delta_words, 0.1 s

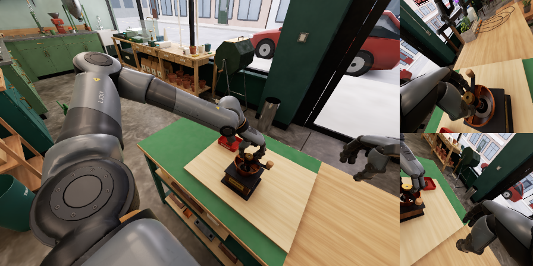R 415 332 241, 1 100 -1, 26 1 97, 42, tips 17 18 124, 26 75 125, 6 76 125, -13 40 67. L 195 449 382, 0 100 0, -100 0 5, 35, tips 17 -21 124, 26 -73 125, 6 -72 125, -13 -40 63. Camera 1469, 0 66 75, 100 0 0

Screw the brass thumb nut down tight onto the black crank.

R away 1 open 1t500500500i500500500m500500500r500500500 L down 1 near 1 ccw 16 open 1t500501500i501500500m500500500r500500503
